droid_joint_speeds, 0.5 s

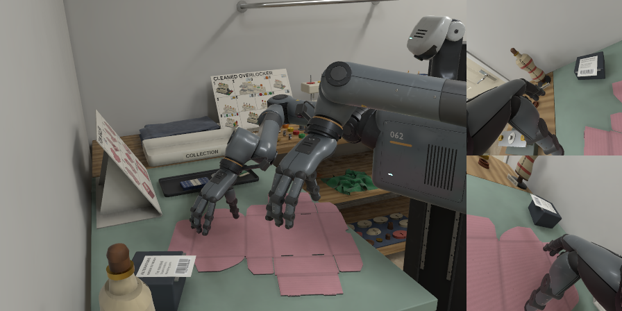R joints -13 91 5 131 58 -55 48, 509 -352 47, 4 -1 -100, 100 1 4, 96, tips 17 -13 122, 29 106 123, 6 107 125, -18 107 121. L joints 107 46 -74 85 -101 83 -117, 575 -34 227, 0 0 -100, -100 0 0, 96, tips 17 13 122, 29 -106 123, 6 -107 125, -18 -107 121. Torso joints 461. Base. Camera 1119 422 581, -62 -71 -33, -74 67 -5

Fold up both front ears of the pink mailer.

[0.03, -0.03, -0.13, -0.01, -0.11, 0.05, 0.03, 0.00, 0.000, 0.000, 0.000, 0.000, 0.000, 0.000, 0.000, 0.000, 0.000, 0.000, 0.000, 0.000, 0.00, 0.00, 0.00, 0.00, 0.00, 0.00, 0.00, 0.00, 0.000, 0.000, 0.000, 0.000, 0.000, 0.000, 0.000, 0.000, 0.000, 0.000, 0.000, 0.000, 0.003, 0.000, 0.000, 0.000]
